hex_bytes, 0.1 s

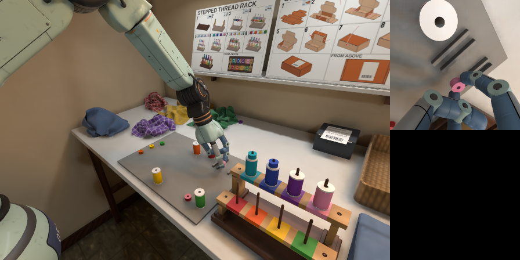R 56 400 533, 31 94 -14, 86 -34 -39, 28, tips 0 28 102, 16 8 148, -17 9 148. Base. Camera 1228, -4 46 89, 100 8 0

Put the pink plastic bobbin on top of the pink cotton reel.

8018207AB800800800D44800800800800800800800800800800800800
